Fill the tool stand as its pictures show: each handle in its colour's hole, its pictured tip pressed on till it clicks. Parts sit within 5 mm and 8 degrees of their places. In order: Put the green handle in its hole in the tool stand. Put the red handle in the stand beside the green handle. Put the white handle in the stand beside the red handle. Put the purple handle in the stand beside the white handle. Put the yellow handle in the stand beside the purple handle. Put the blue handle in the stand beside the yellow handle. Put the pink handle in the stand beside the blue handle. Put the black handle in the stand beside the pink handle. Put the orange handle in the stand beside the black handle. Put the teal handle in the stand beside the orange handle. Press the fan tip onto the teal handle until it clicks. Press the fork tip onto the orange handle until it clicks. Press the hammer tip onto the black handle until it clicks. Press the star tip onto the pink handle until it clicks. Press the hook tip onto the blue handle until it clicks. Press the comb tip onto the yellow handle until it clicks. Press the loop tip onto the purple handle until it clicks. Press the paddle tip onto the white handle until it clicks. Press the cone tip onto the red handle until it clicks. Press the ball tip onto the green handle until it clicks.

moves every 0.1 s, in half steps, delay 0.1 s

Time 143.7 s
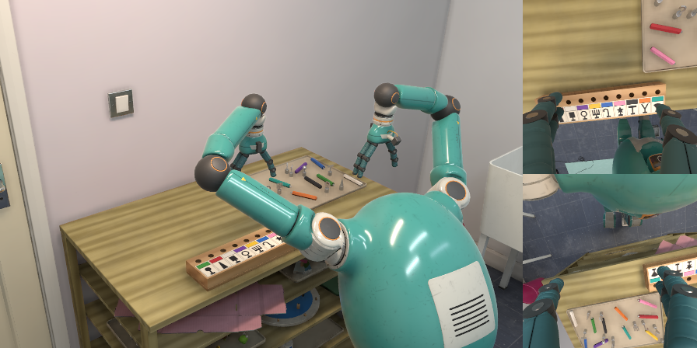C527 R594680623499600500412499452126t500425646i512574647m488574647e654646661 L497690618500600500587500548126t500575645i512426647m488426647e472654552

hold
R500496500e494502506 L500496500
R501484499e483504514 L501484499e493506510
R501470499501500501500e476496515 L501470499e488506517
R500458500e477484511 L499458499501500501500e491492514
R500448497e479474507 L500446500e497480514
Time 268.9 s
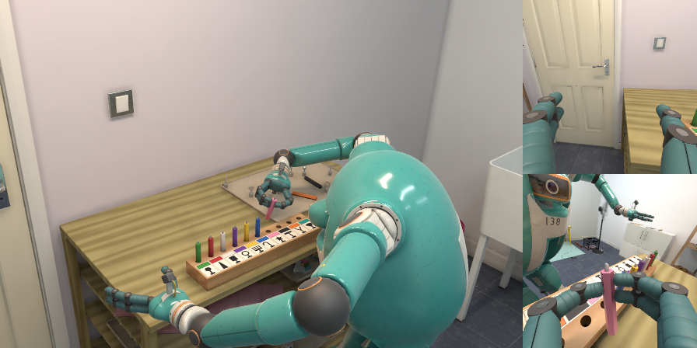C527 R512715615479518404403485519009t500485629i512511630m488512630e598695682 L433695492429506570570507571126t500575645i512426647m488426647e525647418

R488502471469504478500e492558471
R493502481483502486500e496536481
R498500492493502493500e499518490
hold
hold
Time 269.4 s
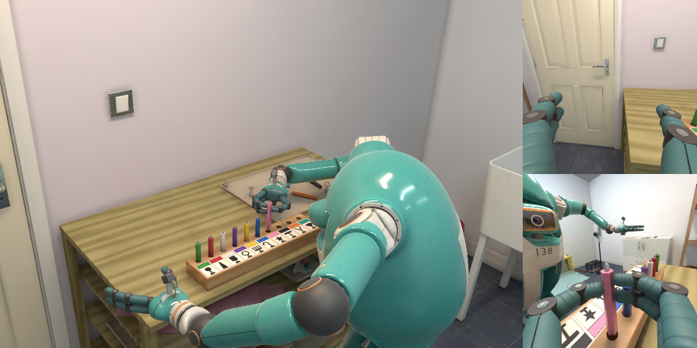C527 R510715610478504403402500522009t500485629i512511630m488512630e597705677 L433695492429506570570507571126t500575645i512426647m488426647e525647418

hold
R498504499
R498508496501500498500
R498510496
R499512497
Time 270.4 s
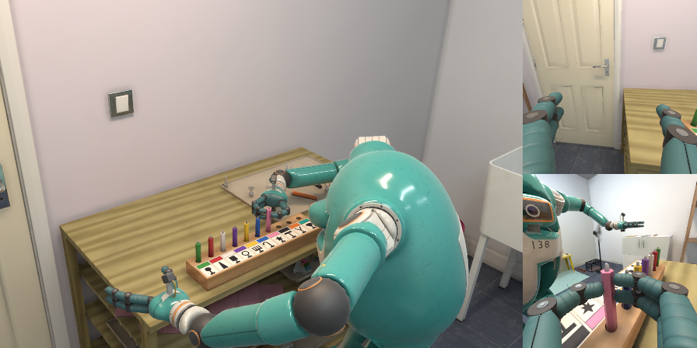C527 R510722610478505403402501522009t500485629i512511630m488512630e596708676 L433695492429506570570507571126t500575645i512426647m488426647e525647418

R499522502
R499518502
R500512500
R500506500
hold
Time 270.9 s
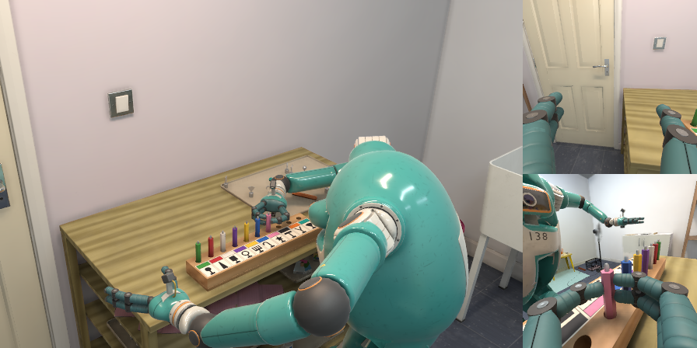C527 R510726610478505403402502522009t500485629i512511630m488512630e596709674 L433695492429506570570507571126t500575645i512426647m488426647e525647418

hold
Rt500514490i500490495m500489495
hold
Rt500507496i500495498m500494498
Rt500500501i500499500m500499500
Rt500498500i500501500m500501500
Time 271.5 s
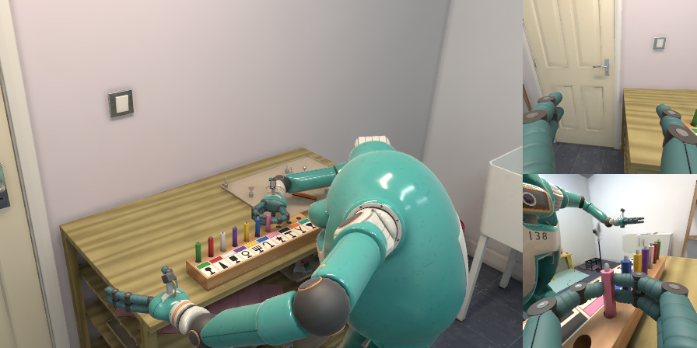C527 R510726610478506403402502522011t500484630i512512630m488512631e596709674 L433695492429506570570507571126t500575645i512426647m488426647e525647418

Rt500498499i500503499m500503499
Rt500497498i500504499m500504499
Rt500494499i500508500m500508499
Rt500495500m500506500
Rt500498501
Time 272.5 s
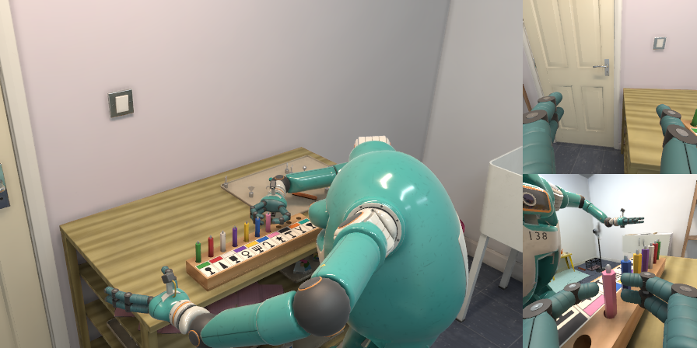C527 R510726610478506403402502522026t500478630i512521630m488521631e596709674 L433695492429506570570507571126t500575645i512426647m488426647e525647418

R504476519
R508466529501500498500
R511464535503500495500
R514472542506500487500e516472512
R518484547508502477500
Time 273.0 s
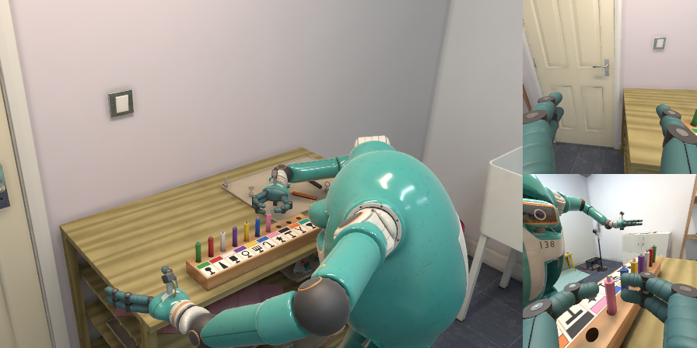C527 R512718619478509403403506522026t500478630i512521630m488521631e599703678 L433695492429506570570507571126t500575645i512426647m488426647e525647418

R523492557512504463500e522448521
R527496569518508450500e524434525
R535498586524514440500e528412527
R541498600528520430500e527400524
R544496606530526427500
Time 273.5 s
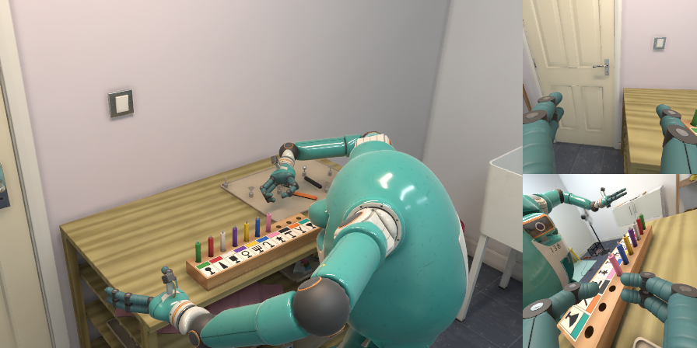C527 R521717640479538410419546538026t500478630i512521630m488521631e606682684 L434695492429505570570507571126t500575645i512426647m488426647e525647418

R544498609530532427500
R545500612531540430500
R545504612534546432500
R543510611535550437500
R543516611537554443500
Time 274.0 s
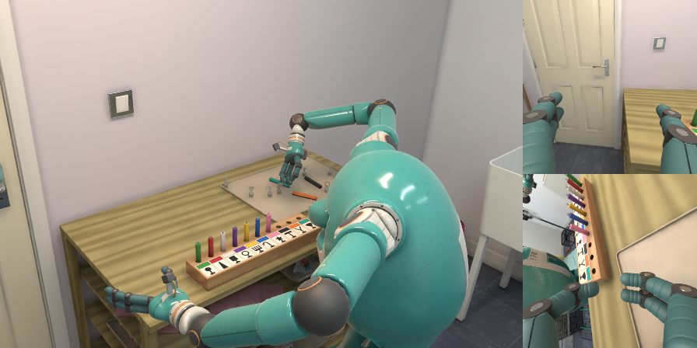C527 R533718671484574434481563575026t500478630i512521630m488521631e610656685 L434695492429505570570507571126t500575645i512426647m488426647e525647418

R544522613538558448500
R545524615538562451500
R547526613540566457500
R543526611542568465500e512496496
R539526603541564474500e514510497
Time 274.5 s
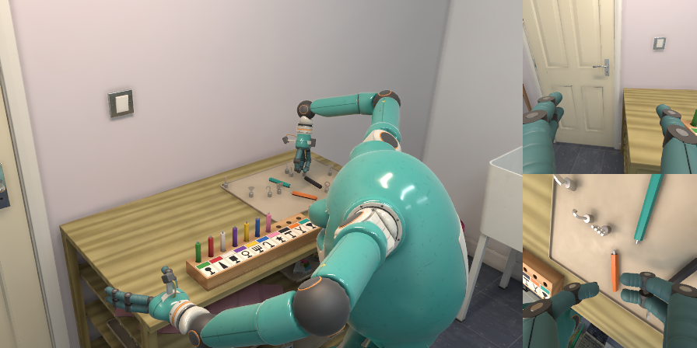C527 R546724702494596472552527581026t500478630i512521630m488521631e613651684 L433695492429506570570507571126t500575645i512426647m488426647e525647418

R536526589536558480500e511512498
R532526573529548488500
R523522557524536492500
R514516537516524494500
R508510521509516496500
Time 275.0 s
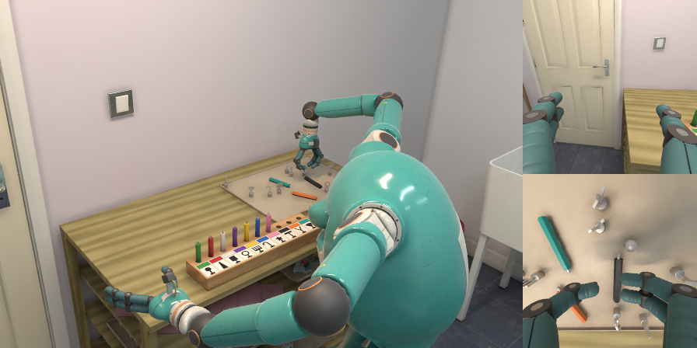C527 R554730721500600498582502557026t500478630i512521630m488521631e614652684 L434695492429506570570507571126t500575645i512426647m488426647e525647418

R505504510
hold
hold
hold
R501502498
R504506498
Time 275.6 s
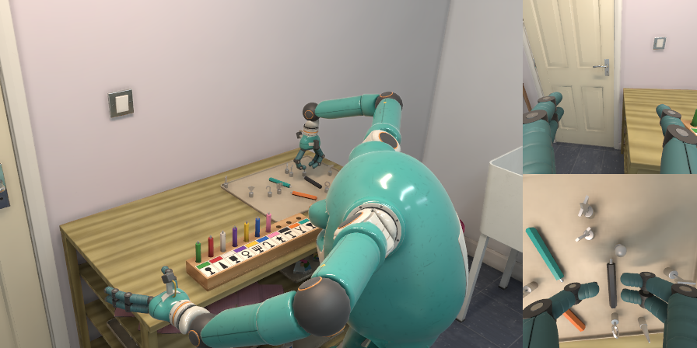C527 R554731722500600500584500554026t500478630i512521630m488521631e614652683 L433695492429506570570507571126t500575645i512426647m488426647e525647418

R507516497
R507526497
R504536498
R501542498
R500540500
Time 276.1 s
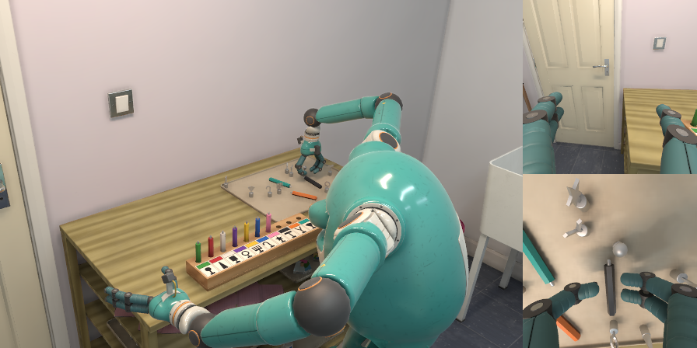C527 R556739722500600499584500554026t500478630i512521630m488521631e613653684 L434695492429506570570507571126t500575645i512426647m488426647e525647418

R500532500
R500524500
R500518500
R500514500
R500510500
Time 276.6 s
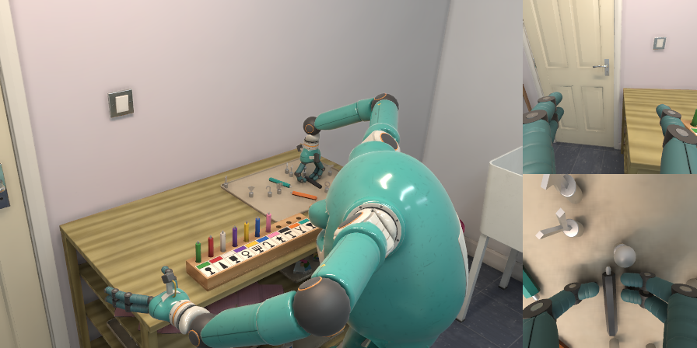C527 R555745722500600500584500555025t500478629i512521630m488521630e611654685 L434695492429506570570507571126t500575645i512426647m488426647e525647418

hold
Ri500500501
R503508499500500500500t500499501
hold
hold
Rt500503501i500497501m500497501
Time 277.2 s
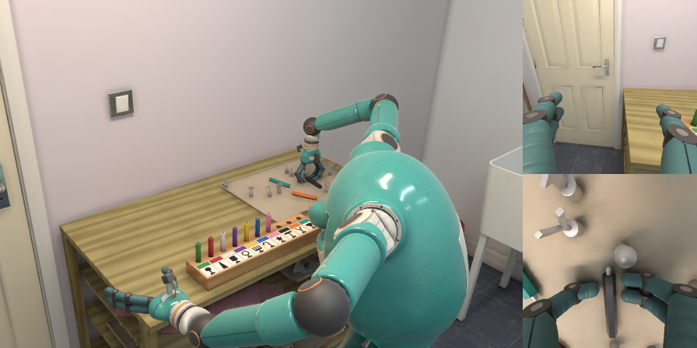C527 R555745722500600500584500555025t500478629i512521630m488521630e611654685 L434695492429506570570507571126t500575645i512426647m488426647e525647418

R500506500t500504501i500496501m500496501
R500504500i500496501m500496501
R503502499t500503501i500496501m500496501
Rt500503500i500496500m500495500
Rt500503500i500495500m500495500
Rt500503500i500495500m500495500
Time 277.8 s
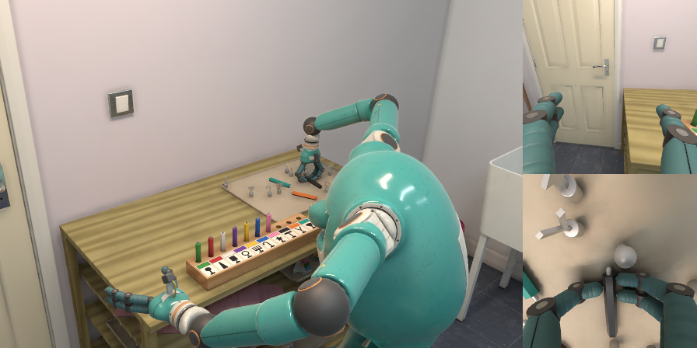C527 R555745722500600500584500555014t500483630i512515630m488515630e611654685 L434695492429506570570507571126t500575645i512426647m488426647e525647418

Rt500501499i500499500m500499500
Rt500507496i500495497m500495497
Rt500512492i500491494m500491494
Rt500513491i500490494m500489494
Rt500514492i500489495m500488495
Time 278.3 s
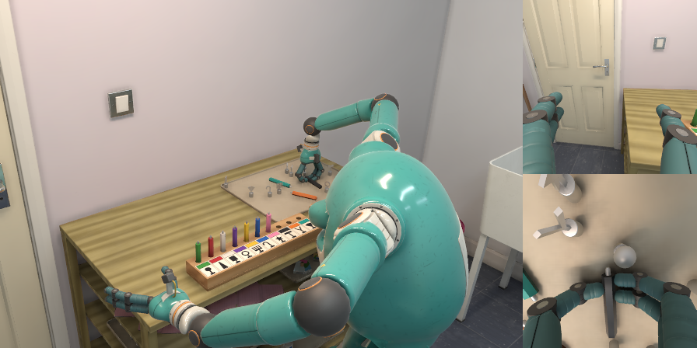C527 R556745722500600500584500555010t500485628i512513629m488513629e611654685 L433695492429506570570507571126t500575645i512426647m488426647e525647418

R500500500t500513493
hold
Rm500489494
R500498500
R500486500
R500470500
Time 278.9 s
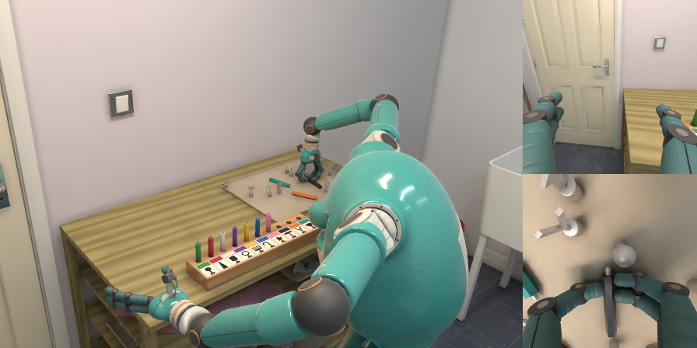C527 R556744722500600500584500555010t500485629i512512630m488512630e612654684 L433695492429506570570507571126t500575645i512426647m488426647e525647418

R500450500
R498436496499498502500
R495434485497492505500
R491438473495486508500e533518490
R486452458489478514500e533528490
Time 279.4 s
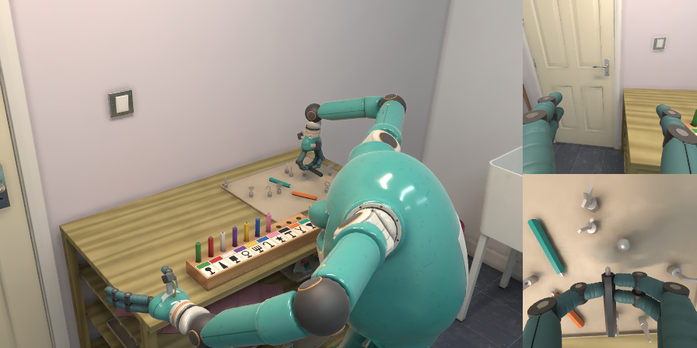C527 R555728718496600498581505559010t500485629i512512630m488512630e619655682 L433695492429505570570507571126t500575645i512426647m488426647e525647418

R478466441484470521500
R472472421481462530500
R469472404481456538500
R466472393481452545500
R464472389483450549500
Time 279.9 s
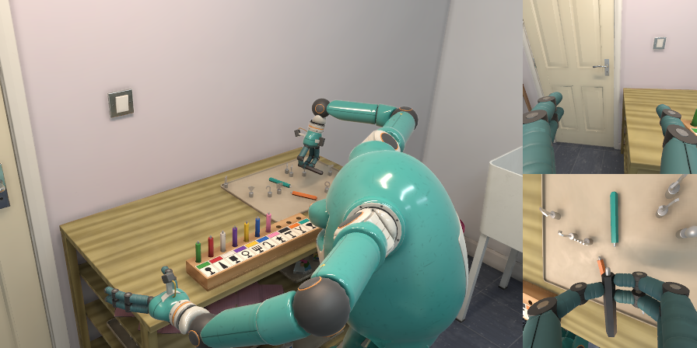C527 R546719695471593476548536580010t500485629i512512630m488512630e630666677 L434695492429506570570507571126t500575645i512426647m488426647e525647418

R462474388485450552500e536566470
R461478387489452557500e528574468
R461484387492456561500
R462488385493460562500
R462494385497464564500
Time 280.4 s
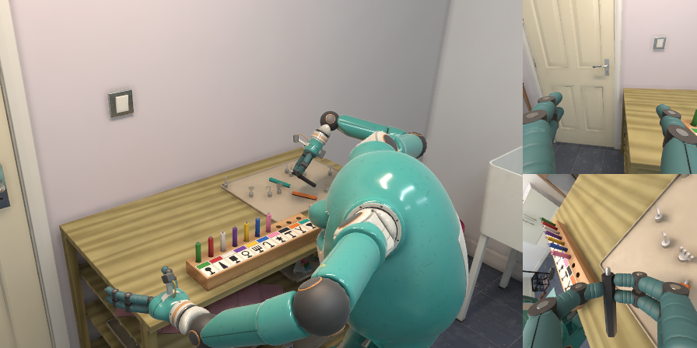C527 R535714664443566451486551585010t500485629i512512630m488512630e637688668 L434695492429506570570507571126t500575645i512426647m488426647e525647418

R461500387500468567500e501606439
R460502389502474570500e496600431
R461502390504478569500
R464502396506484565500
R467502407506488558500
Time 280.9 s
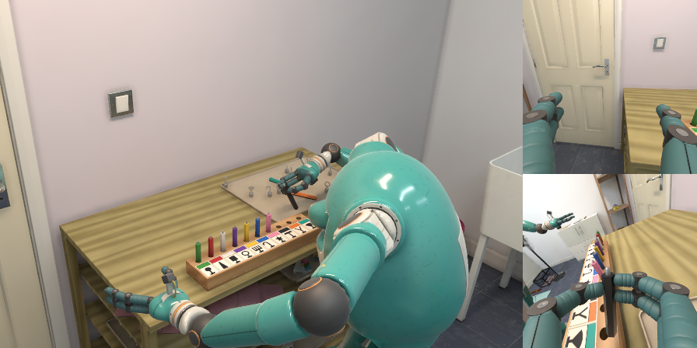C527 R523713633427526437441523577010t500485629i512512630m488512630e635716648 L434695492429506570570507571126t500575645i512426647m488426647e525647418

R474502426505492548500
R479502444504496538500
R486502463503498525500
R492502479503498514500
R496502491
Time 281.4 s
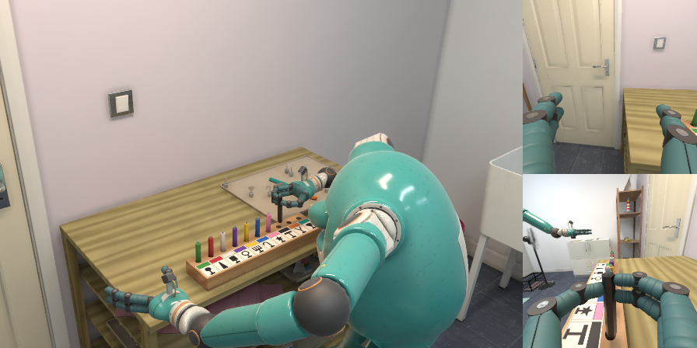C527 R518713618425505434434501575010t500485629i512512630m488512630e630728632 L433695492429506570570507571126t500575645i512426647m488426647e525647418

hold
R500500500500500500500
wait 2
R503506499502500501500
R505510496504500505500
R503512495
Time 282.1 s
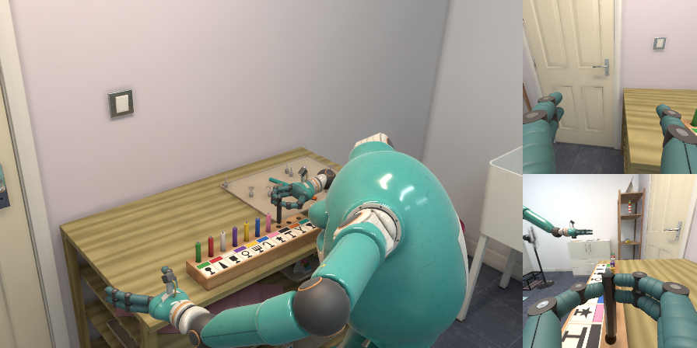C527 R518714618425504434434499575010t500485629i512512630m488512630e630729631 L433695492429506570570507571126t500575645i512426647m488426647e525647418

R502514497502500504500
R501516498
R500516500
R501520503
R500524504
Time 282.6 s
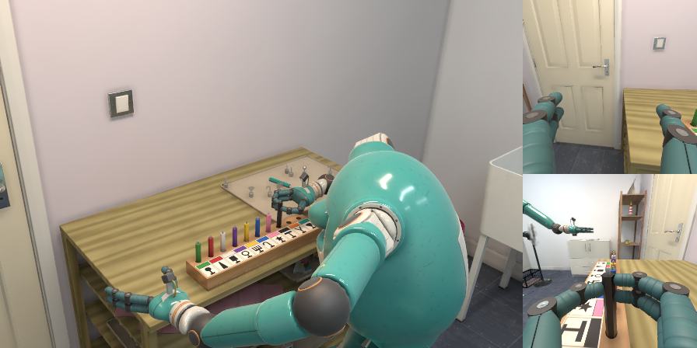C527 R518718617425503434434496575010t500485629i512512630m488512630e630729628 L433695492429506570570507571126t500575645i512426647m488426647e525647418

R501526503
R501524503
R499518502
R499512502501500498500
R500506500
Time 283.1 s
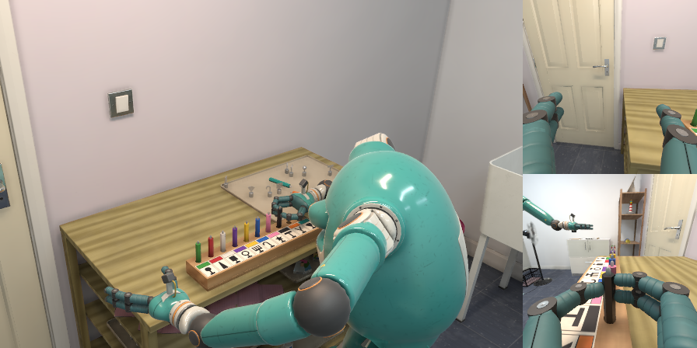C527 R518724618425503434434496575010t500485629i512512630m488512630e630730626 L434695492429506570570507571126t500575645i512426647m488426647e525647418

hold
hold
hold
Rt500507496i500494497m500494497
Rt500500499i500499500m500499500
Rt500499500i500501500m500501500
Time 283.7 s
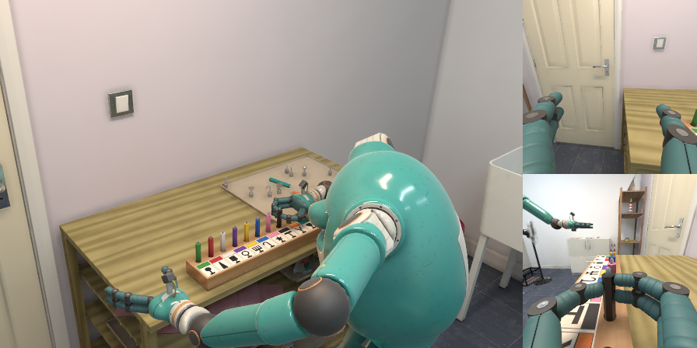C527 R518725618425504434434496575010t500485629i512512630m488512630e630730626 L433695492429506570570507571126t500575645i512426647m488426647e525647418

Rt500498500i500503500m500503500
Rt500497500i500504500m500504500
Rt500494500i500507500m500507500
Rt500495500
Rt500497500
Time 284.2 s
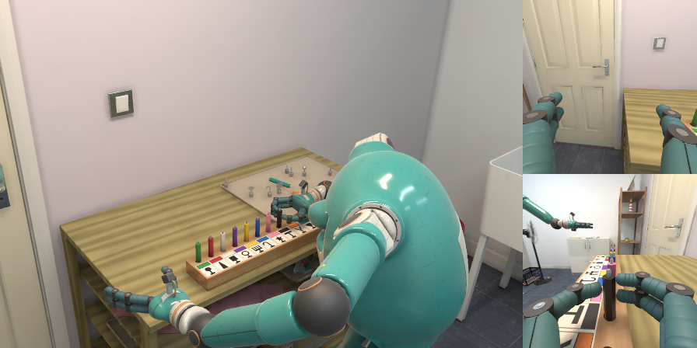C527 R518725618425504434434496575021t500479629i512518630m488518630e630730626 L433695492429506570570507571126t500575645i512426647m488426647e525647418

Rm500502500
hold
hold
hold
hold
R507488507
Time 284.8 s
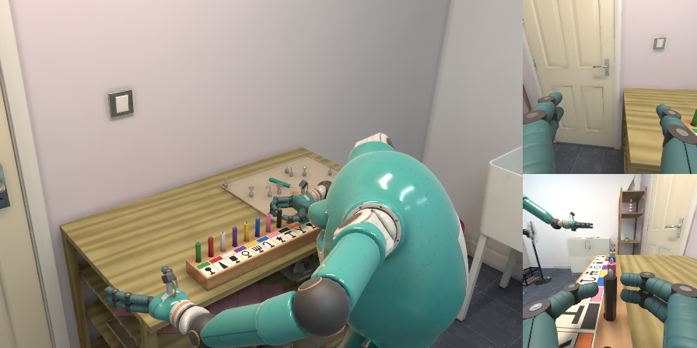C527 R518725618425504434434496575026t500477629i512521630m488521630e630730626 L433695492429506570570507571126t500575645i512426647m488426647e525647418

R515476514
R522466521499500497500
R526462531501500491500
R524472544502500475500
R522484559501504458500
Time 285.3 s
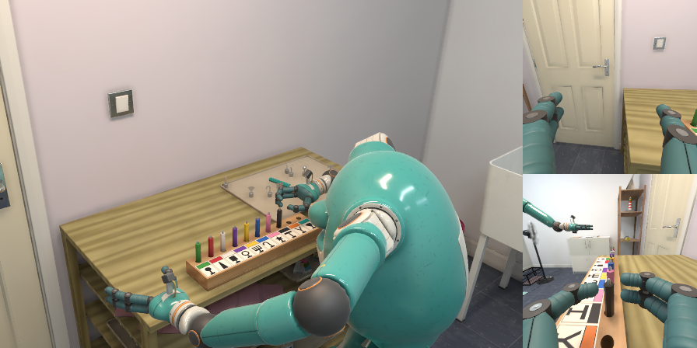C527 R524717626426512434434502575026t500477629i512521630m488521630e635723635 L434695492429506570570507571126t500575645i512426647m488426647e525647418

R523490579504510438500
R526494597506516423500e515380626
R526498607507524414500e502362623
R526502612511532412500e490354608
R524514611516540415500
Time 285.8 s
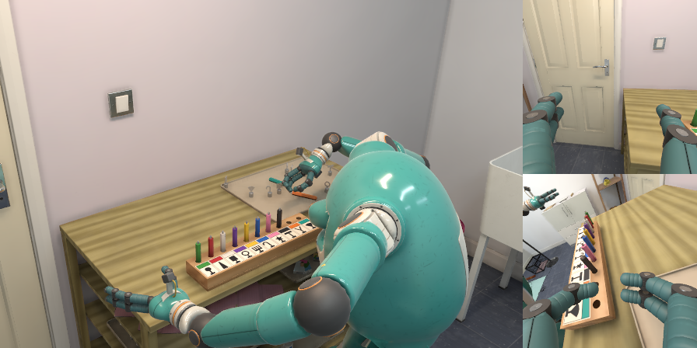C527 R532716653442564449463535586026t500477629i512521630m488521630e637691666 L434696492429506570570507571126t500575645i512426647m488426647e525647418

R523524612520546420500
R523538612525550424500
R523540609529552428500
R520540598531550441500
R518540583529544455500
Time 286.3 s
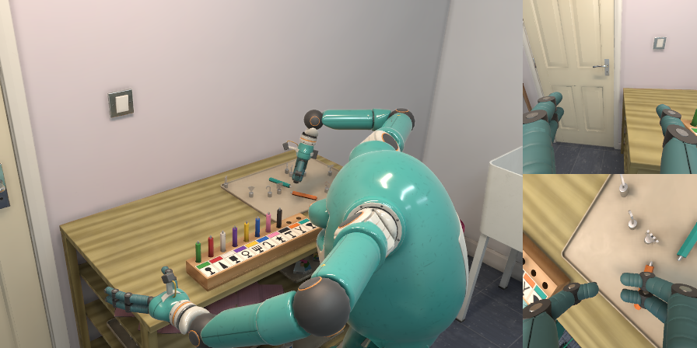C527 R539726683485598486527518595026t500477629i512521630m488521630e622661681 L433695492429506570570507571126t500575645i512426647m488426647e525647418

R514532556524530470500
R509520534516518482500
R504510517508508491500
hold
hold
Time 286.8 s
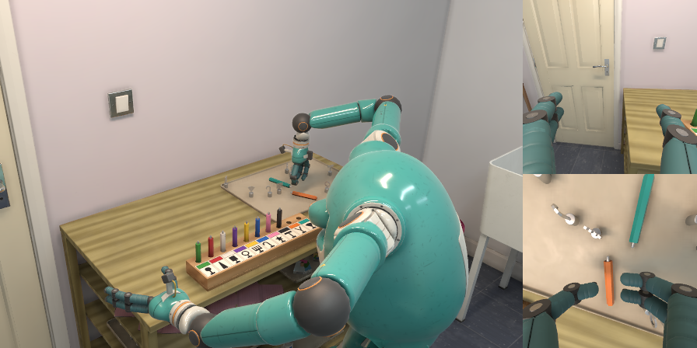C527 R542731692500600500544500590026t500477629i512521630m488521630e614655684 L433695492429506570570507571126t500575645i512426647m488426647e525647418

hold
hold
R499516497
R499532497
R498540499
R498542499500502500500
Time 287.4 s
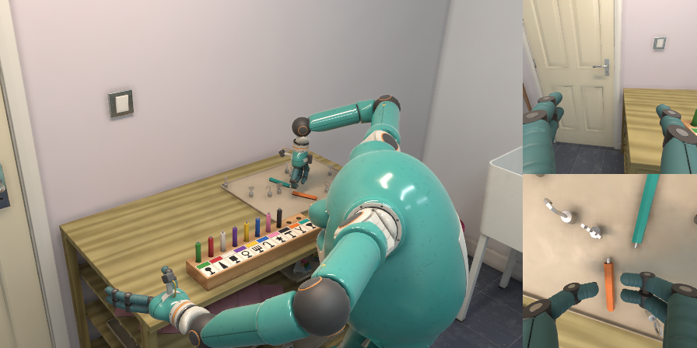C527 R542736692500600500543500590026t500477629i512521630m488521630e612655685 L433695492429506570570507571126t500575645i512426647m488426647e525647418

R499540497
R500534500e483492504
R500526500e489494502
R500518500e494496501
R500512500e497496501
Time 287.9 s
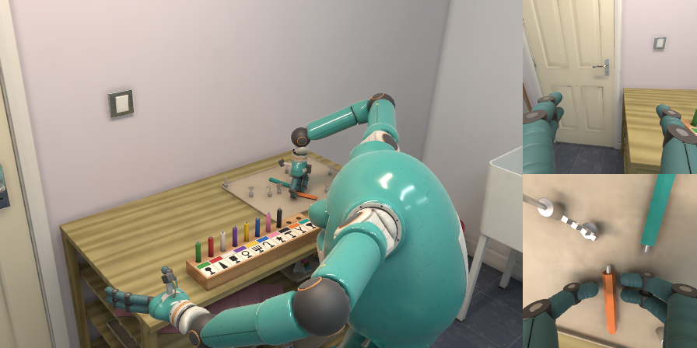C527 R541745692500600500544500590026t500477629i512521630m488521630e608653685 L433695492429506570570507571126t500575645i512426647m488426647e525647418

R501510498
hold
Rt500500501i500500501m500501501
R502506501
hold
Rt500504501i500497501m500497501
R502504501t500505501i500496501m500496501
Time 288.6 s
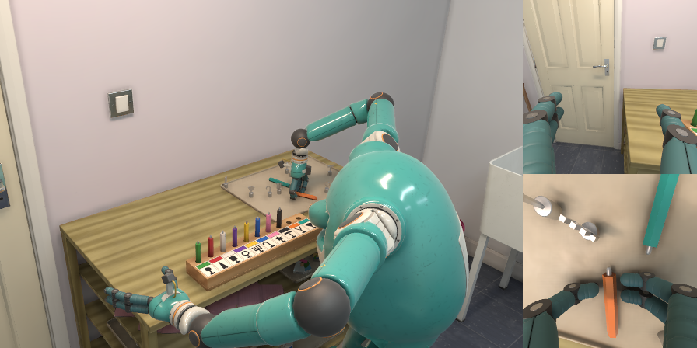C527 R541745692500600500544500590025t500478629i512521630m488521630e608653686 L434695492429506570570507571126t500575645i512426647m488426647e525647418

Ri500496501
Rt500503500i500496500m500496500
R501502498t500502500i500496500m500496500
Rt500502500i500496500m500496500
Rt500500501i500496501m500496501
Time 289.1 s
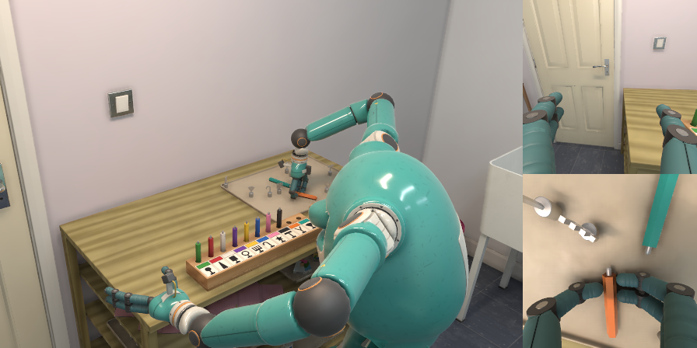C527 R541745692500600500544500590014t500484629i512515630m488515630e608653685 L433695492429506570570507571126t500575645i512426647m488426647e525647418

Rt500501499i500499500m500499500
Rt500507496i500495497m500495497
Rt500512492i500491494m500491494
Rt500513491i500490494m500490494
Rt500513493i500489495m500489495
hold
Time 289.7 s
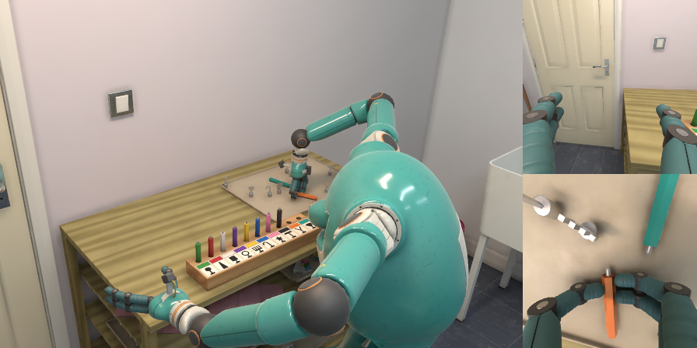C527 R541745692500600500544500590010t500486627i512513629m488513629e608653685 L433695492429506570570507571126t500575645i512426647m488426647e525647418

hold
hold
R500486500
R500468500
R500446500500498500500
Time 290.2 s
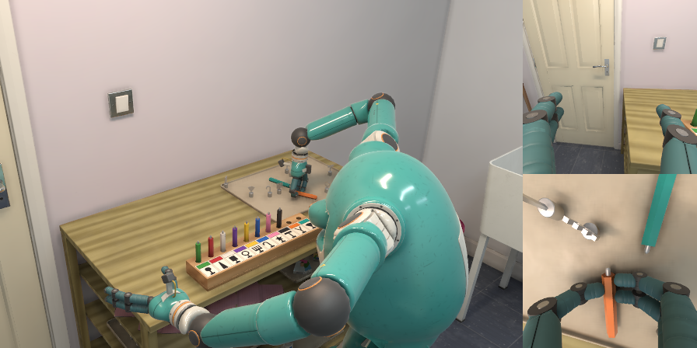C527 R541742692500600500544500590010t500486628i512512629m488512629e610654685 L433695492429506570570507571126t500575645i512426647m488426647e525647418

R499430497499496502500
R498426485492492509500
R496430469486484517500
R492442450480472528500e552534481
R488456430474464540500e557548475
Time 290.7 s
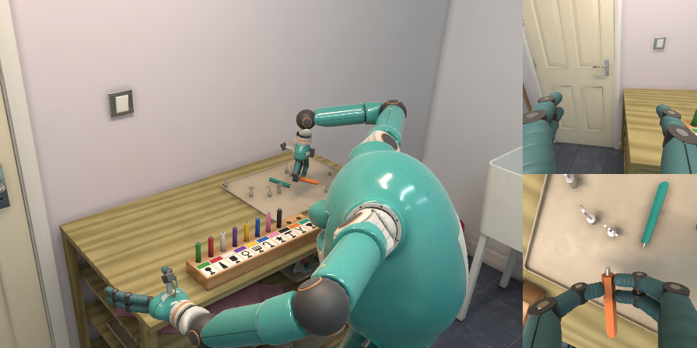C527 R540724685487599490531514594010t500486629i512512629m488512629e621660682 L433695492429506570570507571126t500575645i512426647m488426647e525647418

R486464415472458551500
R482464405471454560500
R483470401474454567500
R483476401478458571500
R482486403481464574500
